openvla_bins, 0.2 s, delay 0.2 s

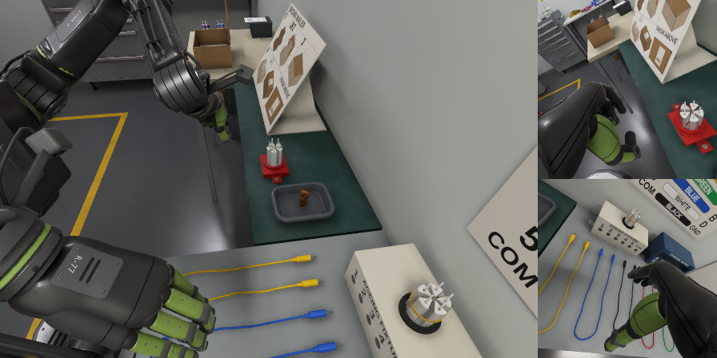R -129 151 314, 0 71 70, 100 6 -6, 96, tips 15 -12 123, 21 106 124, 4 106 125, -13 107 122, -28 104 102. L -97 -111 651, 24 60 76, 18 74 -65, 18, tips 17 -24 106, 17 -70 108, 7 -43 75, -10 -40 66, -22 -39 60. Base. Camera 512, 0 -71 -70

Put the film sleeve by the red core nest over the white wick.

128 128 128 128 128 128 255 128 128 128 128 128 128 128 128 128 128 128 128 128 128 128 127 128 127 128 128 128 57 128 128 128 128 128 128 128 128 128 128 128 128 128 128 128 128 128 128
